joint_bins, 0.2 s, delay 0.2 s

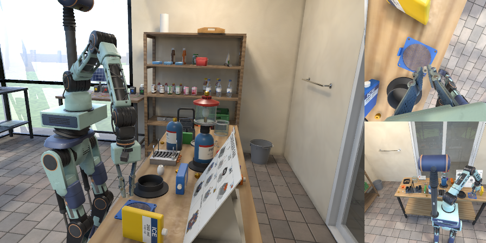R joints 34 55 -10 85 12 41 4, 463 -371 76, 1 -1 -100, -79 -61 0, 16. Torso joints 444. Base. Camera 833 -1148 573, -21 94 -26, 98 22 3

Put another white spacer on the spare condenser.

116 113 130 154 129 116 133 17 128 128 128 128
